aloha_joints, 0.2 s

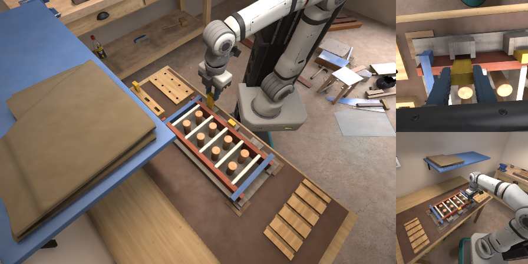R joints 65 -7 111 0 76 -17, 212 -323 157, 0 -1 -100, 74 68 -1, 29. Torso joints 300. Base. Camera 671 -382 683, -49 0 -87, 2 100 -1
[1.128, -0.127, 1.938, -0.004, 1.318, -0.299, 0.26, 0.300, 0.000, 0.000, 0.000]

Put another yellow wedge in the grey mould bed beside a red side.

[1.125, -0.126, 1.967, -0.001, 1.290, -0.296, 0.00, 0.300, 0.000, 0.000, 0.000]
